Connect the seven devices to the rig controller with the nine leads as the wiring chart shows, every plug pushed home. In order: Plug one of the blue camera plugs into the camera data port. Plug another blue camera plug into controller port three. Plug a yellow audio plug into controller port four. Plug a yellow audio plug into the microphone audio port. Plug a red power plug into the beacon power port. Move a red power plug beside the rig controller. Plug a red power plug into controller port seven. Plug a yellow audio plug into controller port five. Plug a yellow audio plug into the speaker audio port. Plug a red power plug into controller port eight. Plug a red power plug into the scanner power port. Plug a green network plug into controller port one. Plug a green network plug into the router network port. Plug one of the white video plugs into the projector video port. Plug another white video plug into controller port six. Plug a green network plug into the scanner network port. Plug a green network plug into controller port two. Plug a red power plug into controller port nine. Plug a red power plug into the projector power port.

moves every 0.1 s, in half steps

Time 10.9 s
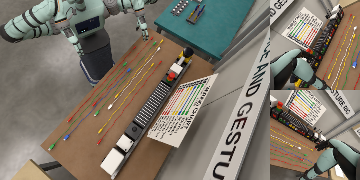C568 R433658370500600500554500416081t513490603i518589604m503590605e353645379 L519678418500600500447500585080t513510603i518411604m503410605e538668497

R497498501 L497496501
R499498502
R503500503503500497500
R510504507508498493500
R517508510514496489500e501508494
R524512515523496484500e498508495 L499498502
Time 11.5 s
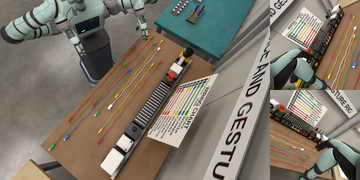C568 R436659371504600507555503416081t513490603i518589604m503590605e353646378 L519678418500600500447500585080t513510603i518411604m503410605e538668497

R529514522530498478500e500514491
R538514528537498473500e502520486
R546510534547500469500e500522485
R550502540559502463500e499524484
R551490543571508460500e498530481
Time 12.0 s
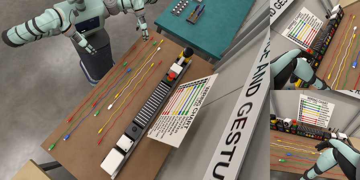C568 R448662381529585544558521421081t513490603i518589604m503590605e353651375 L519678418500600500447500585080t513510603i518411604m503410605e538668497

R552472541584514457500e498532481
R551454532596520454500e497532483
R547436513609526453500e495536482
R540422485623530457500e493540481
R531414451635536459500e495540482
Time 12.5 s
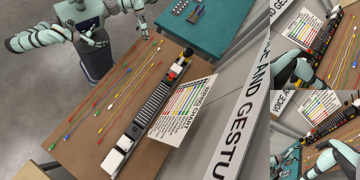C568 R463646387563502578561561449081t513490603i518589604m503590605e352659371 L519678418500600500447500585080t513510603i518411604m503410605e538668497

R519420410643542462500e492542483
R505440368650544465500e490544484
R488472334656546466500
R472516311660550468500
R454562303659554469500
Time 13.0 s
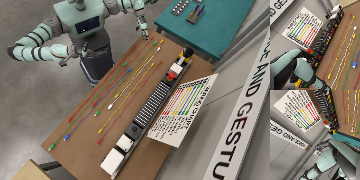C568 R464633346564426480577561520081t513490603i518589604m503590605e349669367 L519678418500600500447500585080t513510603i518411604m503410605e538668497

R432594306655558465500
R406592316648564455500e493536492
R381580333641568446500e499530493
R370578366633568440500e501526494
R372586404625566438500e500524496
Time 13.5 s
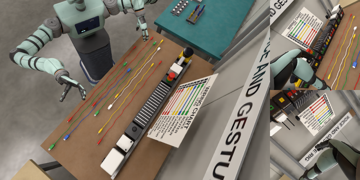C568 R435659295505509401599488504081t513490603i518589604m503590605e345677366 L519678418500600500447500585080t513510603i518411604m503410605e538667498

R386596441614562444500e500526496
R401592472604556451500e502524495
R417586495594550457500e502522496
R432570513583544463500e504516495
R443556524573540470500e503514497
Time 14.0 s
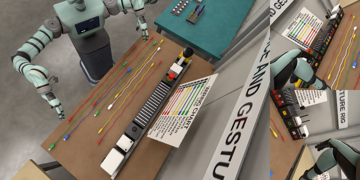C568 R410687290489588453573476437081t513490603i518589604m503590605e344683366 L519678418500600500447500585080t513510603i518411604m503410605e538667498

R454546528561532477500e507514494
R467534524550524483500e506512496
R475524521539518487500e506510496 L499498502
R481512518528514491500e505506498
R488506512518508495500e504504500
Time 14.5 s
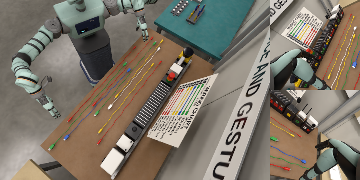C568 R401696297499600497555498416081t513490603i518589604m503590605e343686366 L519678418500600500447500585080t513510603i518411604m503410605e538668497

R494500508508504497500e505500498
Re508504497
hold
hold
hold
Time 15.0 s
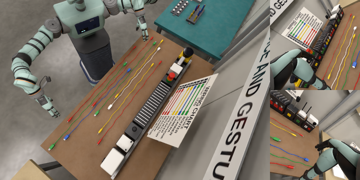C568 R400697298500600500553500415081t513490603i518589604m503590605e343686365 L519678418500600500447500585080t513510603i518411604m503410605e538668497

hold
hold
R499494506
hold
R498494504
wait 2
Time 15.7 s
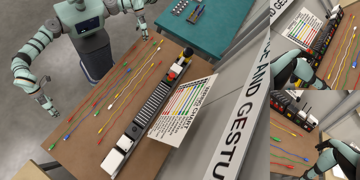C568 R400696298500600500553500415081t513490603i518589604m503590605e343686366 L519678418500600500447500585080t513510603i518411604m503410605e538668497

R499498502
R502510501e507512494 L500508500e501506498
R502528501e507532490 L503526499e501520498
R501546498502500501500e504550486 L503542497502500501500e507536494
R502554496e500554487 L502552496e507544494
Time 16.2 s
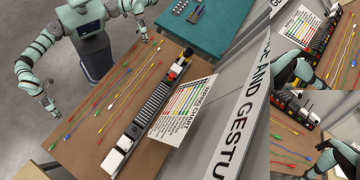C568 R401705297500600501553501415081t513490603i518589604m503590605e343692364 L520686417499600501447499584080t513510603i518411604m503410605e539672497

R500550500e497554488 L501550498e509546495
R498540504e499550488 L498542504e508546493
R498530505e501544489 L498532505e509544491
R498524505e503540488 L498526505e508540488
R498524505e501536489 L498524505e507538490
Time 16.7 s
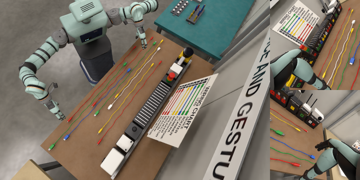C568 R401716297500600501553501415081t513490603i518589604m503590605e341705362 L520697417500600501446499584080t513510603i518411604m503410605e541683496

R498516505e501536489 L497518507e506540487
R497500507498500499500e504526491 L497504507498500499500e505530489
R498490505 L498494505
L497490507
hold
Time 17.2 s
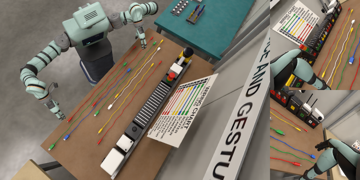C568 R400717298500600500553500415081t513490603i518589604m503590605e340709361 L519698419500600500447500585080t513510603i518411604m503410605e541688495

hold
R479508503t500501500i500499500m500498500 L487514490501500498500t500499500i500501500m500502500
R449514510499500502500t500507501i500493501m500493500 L470528480t500493501i500507501m500507500
R418518515499502502500t500511501i500488501m500488500 L450538470502502496500t500489501i500512501m500512500
R396522521498502504500t500515501i500486501m500488500 L437548465502502495500t500485501i500514501m500512500
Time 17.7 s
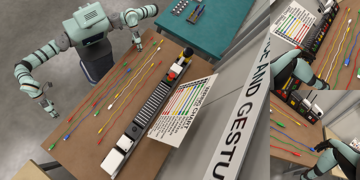C568 R387721300499600499553500415069t513498604i518579605m503581605e330708367 L511706413502600501447500585069t513502605i518421605m503420605e541688490

R388524524498502504500t500513500i500488500m500488500 L431554459503502493500t500488500i500512500m500512500
R390524524498502504500t500512500i500489500m500488500 L431556459502502495500t500488500i500511500m500512500
R393522523498502504500t500512500i500489500m500488500e471406592 L434558461502502495500t500488500i500510500m500512500
R393520523498502504500t500512500i500488500m500488500 L437556460502502495500t500488500i500512500m500512500
R394522520497502503500t500505500i500497500m500498500 L439552461502502496500t500495499i500504499m500502499
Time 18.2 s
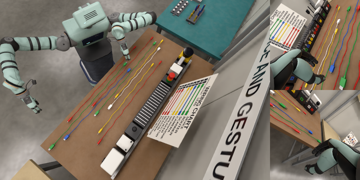C568 R357728306495600496551499414033t513517605i518561606m503562605e317686392 L493722401509599505448501586033t513484605i518439606m504438605e537687467

R400522520498502504500t502523494i500485496m500492498 L440548464502502496500t502477494i500515496m500508498
R415518518498502504500t500502500i500497500m500496500 L448542470502502495500t500498500i500503500m500504500
R429514516498502505500t500509498i500492498m500495499 L458534476t500501501
R448508513t502522490i499484494m500490497 L468526483501502498500t500494499i500504500m500503500
R465504510t499495501i500503501m500500501 L479518488499502497500t499503501i500498501m500500501
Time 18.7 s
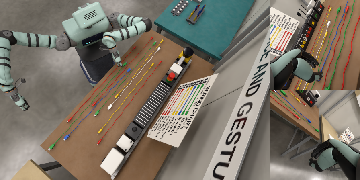C568 R337733309493600494550499413000t514537600i517546602m503553603e314682403 L481732394513599507450501586016t513474603i518446605m504443605e529687450

R481500507 L489508495i500498500
L497500501500500500500m500499500
R501496503499500502500
hold
hold
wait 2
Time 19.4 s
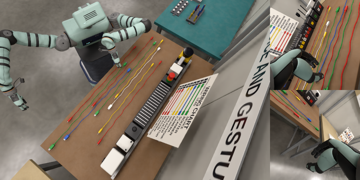C568 R336733309492599494550499413024t512521604i518557605m503558606e313682404 L480733393513599507450501586024t512479605i518442605m504442605e528687449

L500494504
R503498503
hold
hold
hold
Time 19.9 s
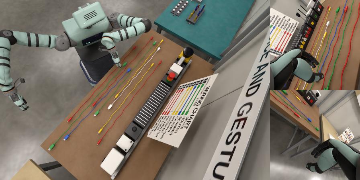C568 R336733310492599494550499413025t512521604i518557605m503558606e313682404 L480733393513599507450501586024t512479605i518442605m504442605e528687449

B501498504
B505492515
L501498503 B511483531
B517475546
R498502495 B522469557
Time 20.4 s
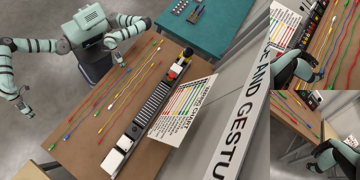C568 R352733294492599493559499419025t512521604i518557605m503558606e318683388 L487733394512599508440501580024t512479605i518442605m504442605e528687453

B525465564
B526464567
B525465566
B522468560
B519473551
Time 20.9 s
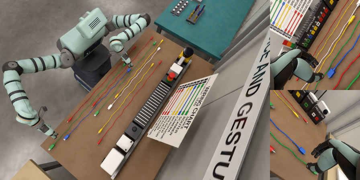C568 R393733265494599492577499436025t512521604i518557605m503558606e338682349 L500733394510599511423501564024t512479605i518442605m504442605e526687462

B514480537
B507488521
hold
hold
hold
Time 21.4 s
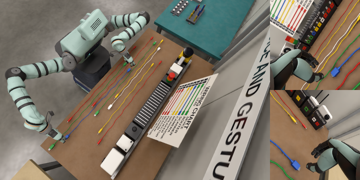C568 R403732261495599491580499440025t512521604i518557605m503558606e345682339 L503732396510599511420501559024t512479605i518442605m504442605e525687465

hold
hold
hold
hold
hold
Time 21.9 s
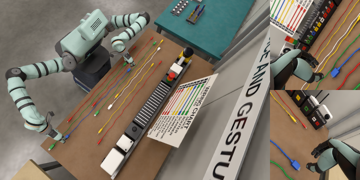C568 R403733261495599491580499440025t512521604i518557605m503558606e346682338 L503733395510599511420501559024t512479605i518442605m504442605e525687465

hold
hold
R499514506 L496516500497500497500
R498534510 L490536498494500493500
R497554512 L487556494493502490500
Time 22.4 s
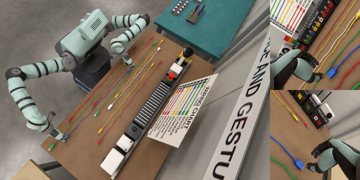C568 R403739262495599491580499440025t512521604i518557605m503558606e345683339 L502738395513599509420506560024t512479605i518442605m504442605e525688463

R498566514 L488566492492502490500
R499558511 L491560496493502492500
R499542506 L496544500
R498526504 L498526504498500499500e508530493
R498512504 L498514504
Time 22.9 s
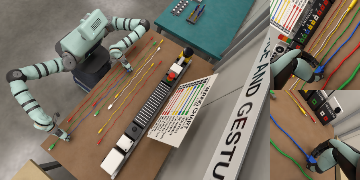C568 R403752263495599491580499440025t512521604i518557605m503558606e346684337 L500752393518598505421512560024t512479605i518442605m504442605e526696457

L498506505505500504500
R499498502 L496500505508500510500
L495498506508500512500
L495496506507500510500
L496496505
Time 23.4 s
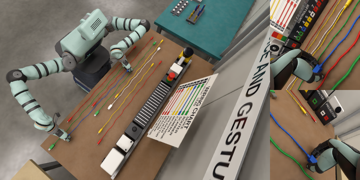C568 R403753263495599491580499440025t512521604i518557605m503558606e346684337 L499752394510599511420502560024t512479605i518442605m504442605e527697458

hold
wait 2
Rt500505500i500494500m500494500 Lt501493500i500504500m500504500
L499498502
R500498504t500505500i500494499m500494499 Li500504500m500504500
Rt500504500i500494499m500494499 Lt500495500i500504500m500504500
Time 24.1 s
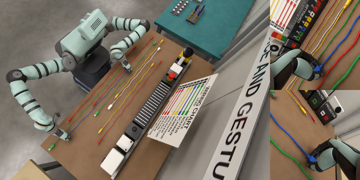C568 R403753263495599491580499440016t512524605i518553606m503553606e346684337 L499752394510599511420501560016t513474605i518446605m504445605e527697458

R499496502t501502499i500498499m500498499 Lt500498499i500501500m500499500
Rt501508498i500495499m500498499 Lt500493498i500503499m500501499
Rt502514495i499493497m500497498 Lt501488496i500506498m500503499
Rt501515495i499491497m500496498 Lt501486495i499508497m500505498
Rm500495498 Li499508497
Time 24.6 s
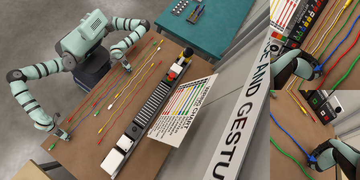C568 R403753263495599491580499440013t513526604i517551605m503552605e346684337 L499752394510599511420501560013t513472604i518446605m503446605e527697458

Rt501513496i500490497 Li499509497m500505498
Lt501487496
hold
hold
R501482507500496500500 L497484501500504500500
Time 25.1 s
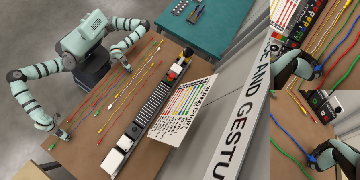C568 R403753263495599491580499440013t513526604i518551605m503552605e346684337 L499752394510599511420501560013t513472604i517446605m503446605e527697458

R508468512500492500500 L497470497500508500500
R521456525499486502500 L501458498500512500500
R542450539497478501500 L513450501500518500500
R568450558498470499500 L533452510500520500500
R588456571500466500500 L548460520500522500500
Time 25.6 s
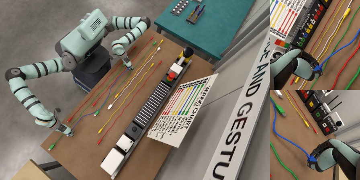C568 R413742272496599489589499455013t513526604i518551605m503552605e345683339 L502742394511599510429501570013t513472604i517446605m503446605e528696465

R599460576500466500500 L555462523499522497500e521538565
R601462577501464498500 L558462522499520497500e516532562
R600468579501464498500 L558468522500518500500e510526560
R601476581501464498500 L555474523500518500500e507528556
R604484580500464500500 L557484524501520498500
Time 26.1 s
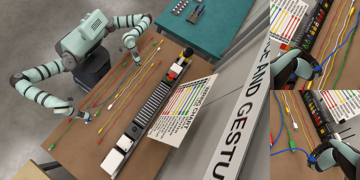C568 R440734292499599488599499487013t513526604i518551605m503552605e351687330 L518733399513599507444501583013t513472604i517446605m503446605e532703482

R604492580500464500500 L557492524501522498500
R604496580501464498500 L557496524501526498500
R604498580501464498500 L559498525499530497500
R604496580501466498500e621580443 L559498525498532499500
R603496582501466498500 L559498525501534498500
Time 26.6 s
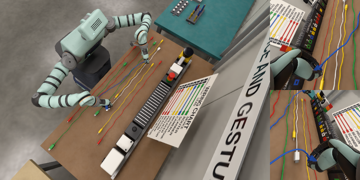C568 R469733314503599489598499520013t513526604i518551605m503552605e375708312 L535733405516599504467502594013t513472604i517446605m503446605e531711496

R602496584498464499500 L557498524501540498500
R601498581498464499500 L557498524501544498500
R600496579499466497500 L557496524499544497500
R597498575501466498500 L554496522499544497500
R584498567501466498500 L546496519502544496500
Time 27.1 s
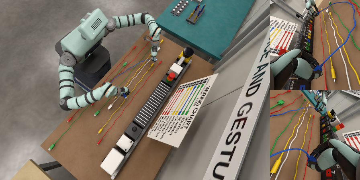C568 R498733335506599490586500551013t513526604i518551605m503552605e411717311 L551733411517598497507502600013t513472604i517446605m503446605e530717501

R573496557499468497500 L541496516502544496500
R563494551499470497500 L535494516501540498500
R560496547499470497500 L533494515501538498500
R559496544501470498500 L533494515502536496500
R557496544500472500500 L532494512501532498500
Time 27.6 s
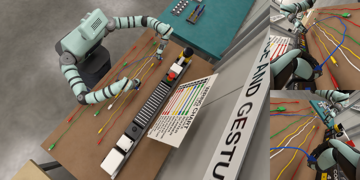C568 R517732350509599492567500575013t513526604i518551605m503552605e434717322 L562732415516598491544501590013t513472604i517446605m503446605e532719495

R545496536499478497500 L524494509501526498500
R530496525499484497500 L516494507501518498500
R515496511 L505494504501508498500
R501496503501498498500t500513496
hold
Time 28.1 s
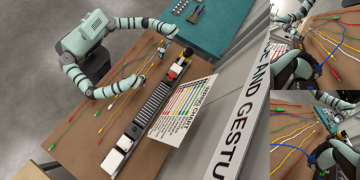C568 R525732356510599493556500583013t512526604i518551605m503552605e443716329 L566732417515598489557501582013t513472604i517446605m503446605e533718490

hold
hold
hold
R496496498 L496496498
R495496496 Lt500487496
hold
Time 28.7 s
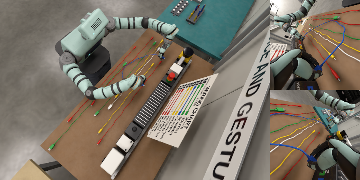C568 R525732356511599493556500583013t512526604i518551605m503552605e443716329 L566732417516598489556500583013t513472604i517446605m503446605e533718490

hold
hold
B503500500
B512501499
B523502497
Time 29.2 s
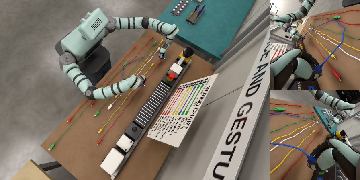C568 R526731355511599492556500583013t512526604i518551605m503552605e445716328 L567731416516598489556500583013t512472604i517447605m503446605e535718489

B528502497
B524502498
B513501499
hold
hold
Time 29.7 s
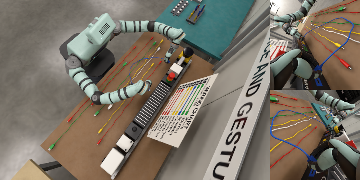C568 R535733348510599493557500582013t512526604i518551605m503552605e452716322 L577733408515598489557500582013t512472604i517447605m503446605e543718484

hold
hold
hold
hold
hold
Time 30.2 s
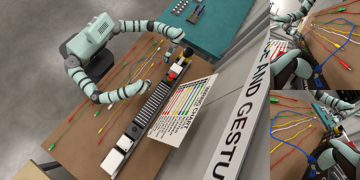C568 R535732348510599493557500582013t512526604i518551605m503552605e452716322 L576732409515598489557500582013t512472604i517447605m503446605e543718483

hold
Rt502514496
L498498499
R500502500 L499502497
R502510496 L502510496
